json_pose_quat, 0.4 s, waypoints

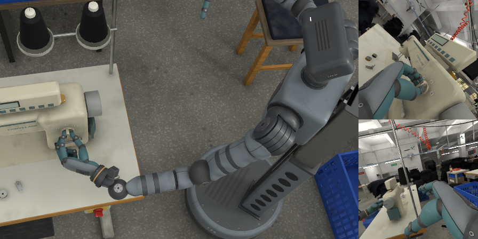R 493 -95 1078, 1 89 -46, 88 21 42, 96, tips 15 -12 123, 21 106 124, 4 106 125, -13 107 122, -28 104 102. L 573 435 926, 76 -65 0, -65 -76 -7, 4, tips 16 -39 124, 24 -59 126, 6 -58 125, -10 -42 56, -22 -41 51. Camera 174 854 2374, 9 -41 -91, -84 -52 15
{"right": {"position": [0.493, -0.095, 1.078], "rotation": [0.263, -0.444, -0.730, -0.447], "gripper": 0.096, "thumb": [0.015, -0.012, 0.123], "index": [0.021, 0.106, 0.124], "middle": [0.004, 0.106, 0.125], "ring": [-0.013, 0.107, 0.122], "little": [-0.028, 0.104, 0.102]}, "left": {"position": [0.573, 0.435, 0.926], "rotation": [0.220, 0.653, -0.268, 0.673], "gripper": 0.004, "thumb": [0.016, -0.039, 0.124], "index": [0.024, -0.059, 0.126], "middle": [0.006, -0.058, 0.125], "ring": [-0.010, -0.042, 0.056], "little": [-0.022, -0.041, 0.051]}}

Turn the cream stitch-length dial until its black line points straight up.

{"right": {"position": [0.493, -0.094, 1.078], "rotation": [0.263, -0.444, -0.730, -0.448]}, "left": {"position": [0.572, 0.435, 0.925], "rotation": [0.220, 0.653, -0.269, 0.673], "gripper": 0.014, "thumb": [0.015, -0.031, 0.124], "index": [0.025, -0.066, 0.126], "middle": [0.006, -0.065, 0.125], "ring": [-0.010, -0.041, 0.057], "little": [-0.021, -0.041, 0.052]}}
